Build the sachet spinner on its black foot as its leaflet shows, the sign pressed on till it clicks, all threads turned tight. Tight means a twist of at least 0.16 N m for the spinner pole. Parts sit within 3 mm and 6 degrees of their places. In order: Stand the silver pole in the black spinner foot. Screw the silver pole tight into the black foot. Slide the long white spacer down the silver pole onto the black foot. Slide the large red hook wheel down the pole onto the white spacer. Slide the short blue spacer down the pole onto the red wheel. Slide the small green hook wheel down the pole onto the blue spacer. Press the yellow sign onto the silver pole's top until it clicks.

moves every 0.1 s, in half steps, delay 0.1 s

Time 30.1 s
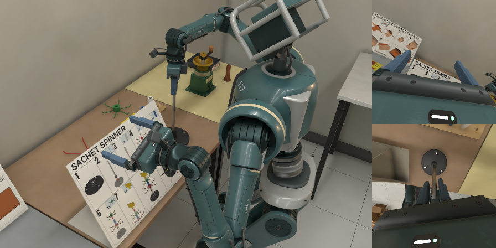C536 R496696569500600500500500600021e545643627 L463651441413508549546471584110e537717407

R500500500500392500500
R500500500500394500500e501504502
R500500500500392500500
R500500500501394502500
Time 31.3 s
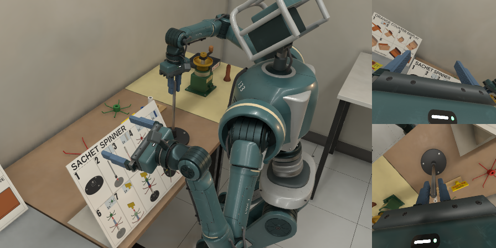C536 R496695569500600500434500425021e543650627 L463651441413508549546471584110e538717408

R502500499500392500500e499504498
R500500500500392500500
R500500500500394500500
R500500500500400500479
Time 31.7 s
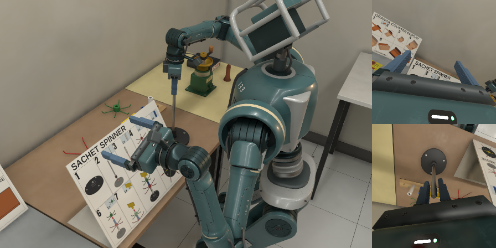C536 R497695569500600499508499400021e543652627 L463651441413508549546471584110e537717407

R500500500501436502500
R500500500501480502500
R498500501500536500500
R498500501500584500500e503486500
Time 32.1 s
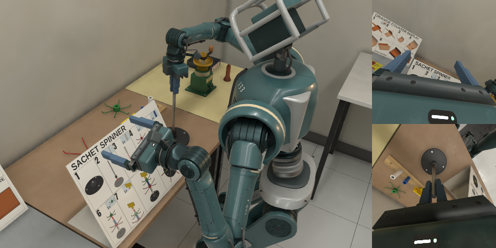C536 R497695569500600499554500416012e543653627 L463651441413508549546471584110e537717407

R500500500500604500500
R500500500499608498500
R500500500499608498500
R500500500499608498500
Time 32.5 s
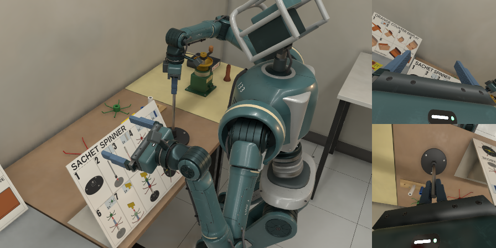C536 R497695569500600500486500401011e543651627 L463651441413508549546471584110e537717407

R500500500499608498500
R500500500499606498500e504486502
R499500498497608500500
R499500498497608500500
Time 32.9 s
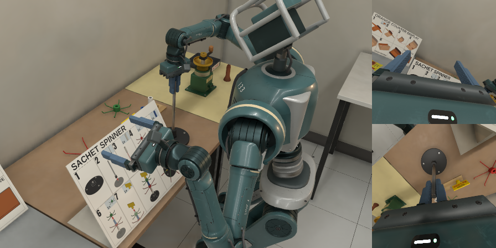C536 R497696569500600500419500442011e544649627 L463651441413508549546471584110e537717407

R499500498497608500500
R499500498498608501500
R499500498498608501500
R499500498498608501500e507484502
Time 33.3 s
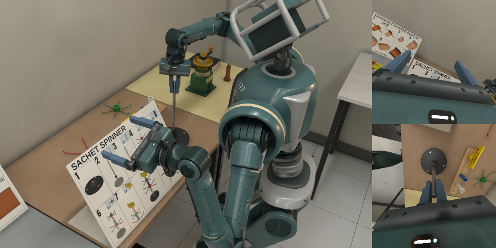C536 R497696569500600501402500519011e544647627 L463651441413508549546471584110e537717407

R499500498498606501500
R497500500498608501500
R497500500498608501500
R497500500500608503500
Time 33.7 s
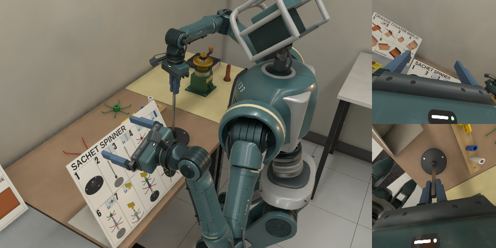C536 R497696569501600500438500578011e544645627 L463651441413508549546471584110e537717407

R497500500500610503500
R497500500500608503500
R497500500500606503500e504484499
R497500500500608503500
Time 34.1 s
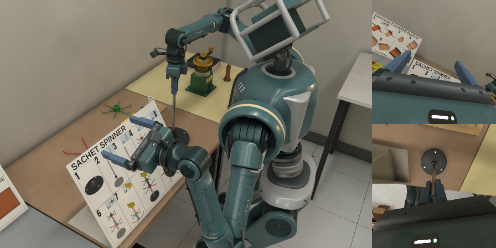C536 R497696569501600500524500597011e545643627 L463651441413508549546471584110e537717407

R497500500500608503500
R497500500501608502500
R497500500501608502500e505480496
R498500501501608502500
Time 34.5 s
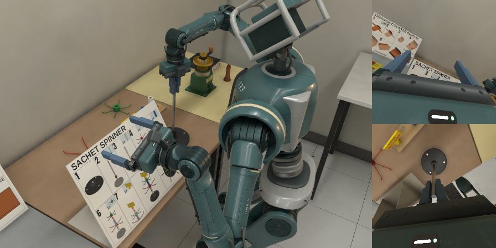C536 R497696569501600499587500550011e545640626 L463651441413508549546471584110e537717407

R498500501501608502500
R498500501500600500500
R498500501500564500500
hold
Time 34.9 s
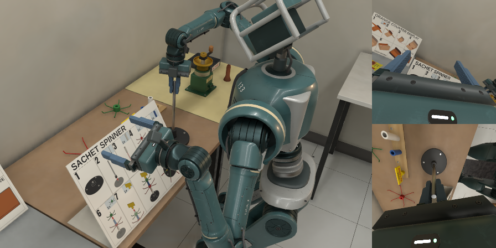C536 R497696569500600499596500473011e546637626 L463651441413508549546471584110e537717407

hold
hold
R498500501500498500510
R498500501501490502500
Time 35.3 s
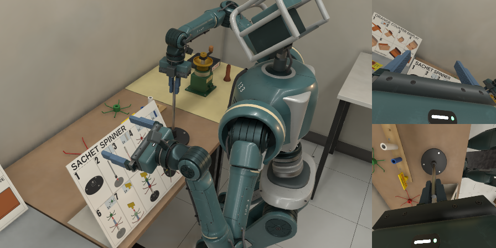C536 R497696569500600499593500463011e546636626 L463651441413508549546471584110e537717407

R500500500501454502500
R502502499500414500500
R500500500502396499500
R498500501500396500500e498506501
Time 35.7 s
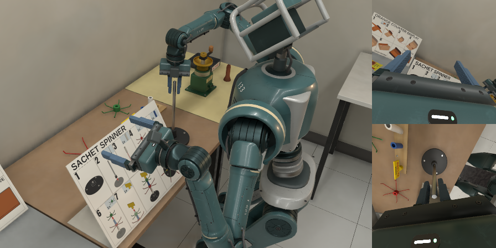C536 R497696569500600500600500507021e546638626 L463651441413508549546471584110e537717407

R500500500500394500500
R500500500501394502500
R500500500501394502500
R500500500500392500500
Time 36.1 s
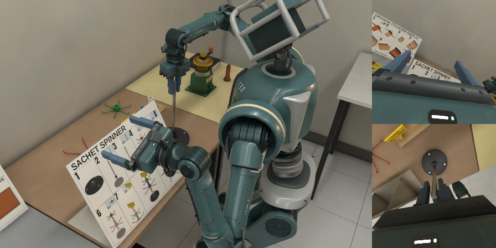C536 R496696569500600500565500576021e546640627 L463651441413508549546471584110e537717407

R502500499500394500500
R500500500500394500500
R500500500500392500500e497508500
R500502500501396502500
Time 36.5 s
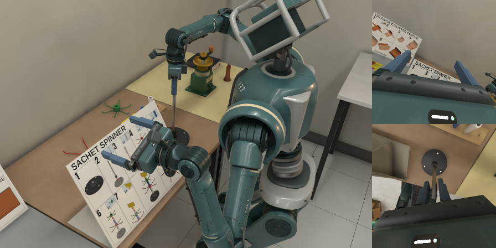C536 R496696569500600499489501599021e545644627 L463651441413508549546471584110e537717407

R500500500501394502500
R500500500500392500500
R500500500500394500500
R500500500500394500500e496508498
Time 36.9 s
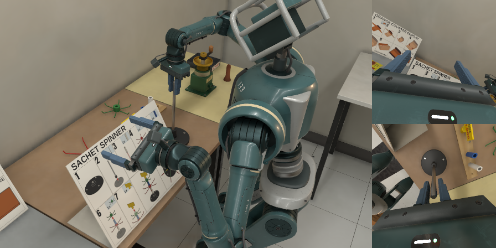C536 R496696569500600499421500562021e544646627 L463651441413508549546471584110e537717407

R500500500500392500500
R500500500501394502500
R500500500501394502500
R500500500502394499500e497506500
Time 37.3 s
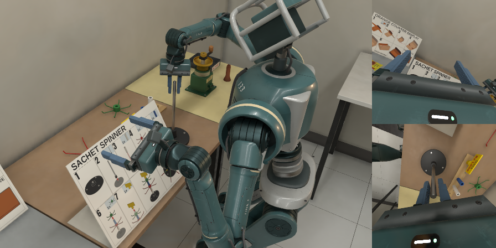C536 R496696569499600500401499486021e544649627 L463651441413508549546471584110e537717407

R500500500500394500500
R500500500500392500500
R501502502500392500500
R500500500500392500500e499502498
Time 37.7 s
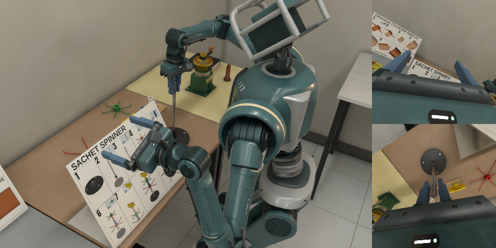C536 R496696569500600499442500419021e543651628 L463651441413508549546471584110e537717408

R500500500501394502500
R500500500501392502500
R500500500500394500500
R500500500500402500479
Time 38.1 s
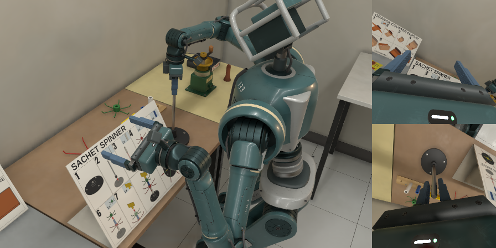C536 R497696569500600499519500402021e543652628 L463651441413508549546471584110e537717407

R500500500502436499500
R500500500502480499500
R498500501500536500500
R498500501500582500500e504486502
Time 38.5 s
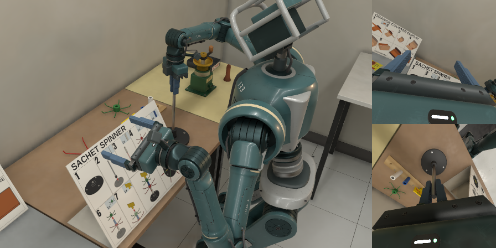C536 R497696569500600500551500414011e543654627 L463651441413508549546471584110e537717407

R500500500500604500500
R500500500500606500500
R498500501500606500500
R500500500500606500500
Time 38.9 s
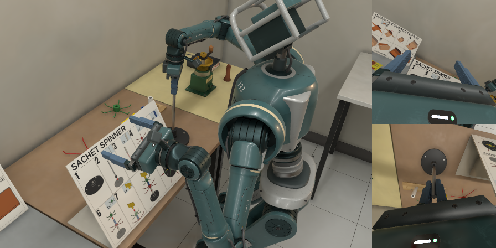C536 R497696569500600500477500403011e543651627 L463651441413508549546471584110e537717407

R500500500500604500500
R500500500500604500500
R499500498500604500500e503486500
R499500498498604501500
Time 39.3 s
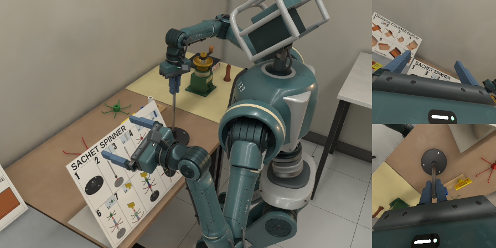C536 R497696569500600500415500448011e543650627 L463651441413508549546471584110e537717407

R499500498498606501500
R497500500498606501500
R497500500498604501500
R499500498498606501500e502490499
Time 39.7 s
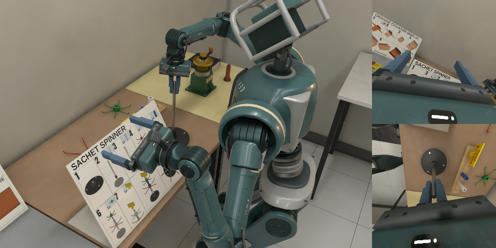C536 R497696569500600500401500515011e544648627 L463651441413508549546471584110e537717407

R499500498498606501500
R497500500498604501500
R497500500498606501500e504484499
R497500500498604501500
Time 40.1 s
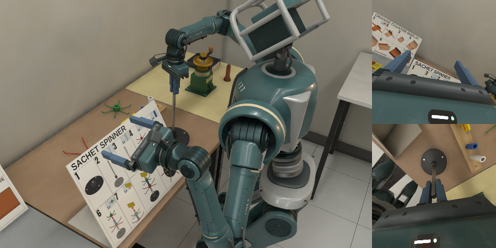C536 R497696569501600500449500586011e544646627 L463651441413508549546471584110e537717407

R497500500498606501500
R497500500498606501500
R497500500498606501500
R497500500500598500500
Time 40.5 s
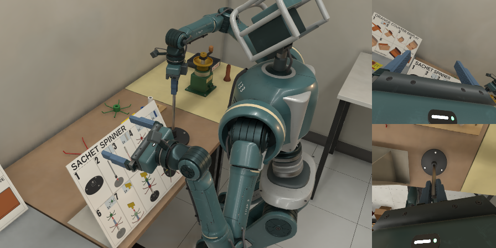C536 R497696569500600500526500596012e545643627 L463651441413508549546471584110e537717407

R500500500500562500500
R502500499
hold
hold
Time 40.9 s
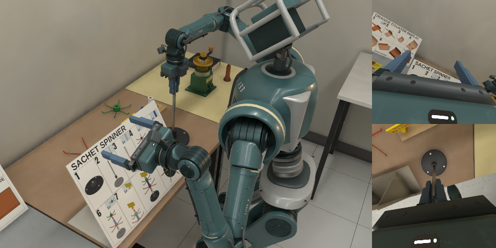C536 R496696570500600500559500580011e545642627 L463651441413508549546471584110e537717407

R500500497500500500520
hold
hold
hold
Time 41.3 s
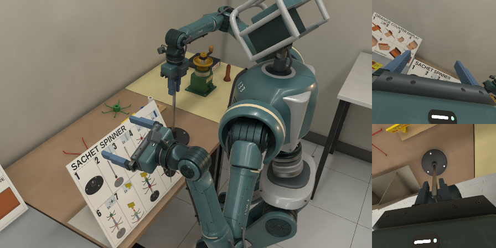C536 R496696569500600500560500580030e545642627 L463651441413508549546471584110e537717407

hold
hold
R501500502500478500500
R501500502500438500500e501502502
R500500500500410500500
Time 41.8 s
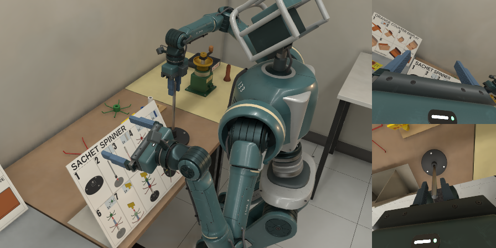C536 R496696569500600500554500584031e545642627 L463651441413508549546471584110e537717407

R500500500500402500500
R500500500500400500500
R500500500500400500500
R510500505500424500500
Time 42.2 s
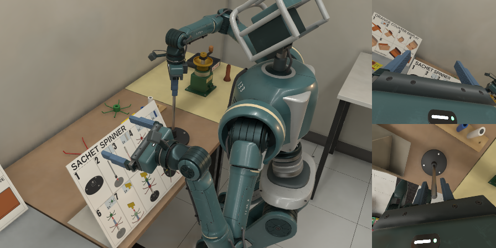C536 R497696569500600500486500599031e545644627 L463651441413508549546471584110e537717407

R525498513500462500500
R542504524500490500519e542496527
R554512532498498501500e557504535
R543524529493492504500
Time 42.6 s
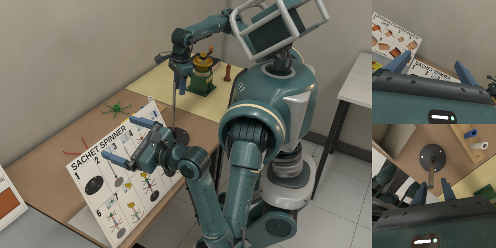C536 R503697573500600500453500588040e549645630 L463651441413508549546471584110e537717407

R516538518485482510500
R495548510479476513500
R487550506479474513500
R485552505479474515500
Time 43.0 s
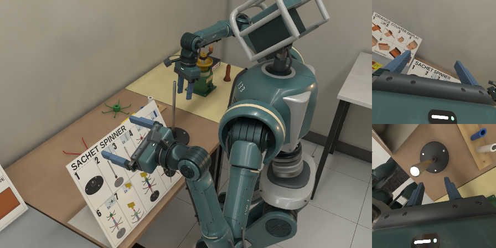C536 R506705577493599487440507580050e561652638 L463651441413508549546471584110e537717407

R484550503479474515500
R484548503478474514500
R484548503478474514500
R486550502479474515500
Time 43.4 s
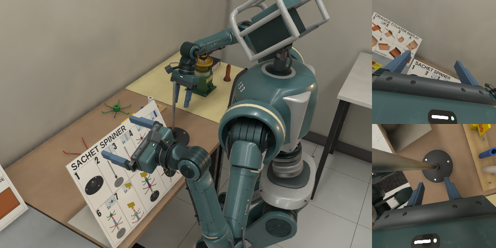C536 R503716577487594469425511565050e569661641 L463651441413508549546471584110e537717407

R486550502479474515500
R487548503479474515500
R487548503479472515500
R487548498479472515500
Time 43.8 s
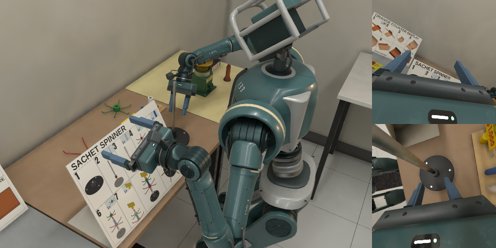C536 R500727578485586451412511547050e573668641 L463651441413508549546471584110e537717407

R488548492479472515500e492528494
R488544484479474515500
R491542474478474514500
R493534467480474514500
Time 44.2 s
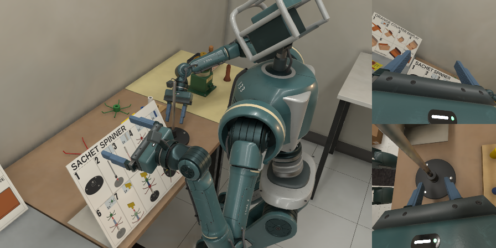C536 R497737575487575435404507527050e572675640 L463651441413508549546471584110e537717407

R496526464482478513500
R497518469487482509500
R499512477491488508500
R500506487494492505500
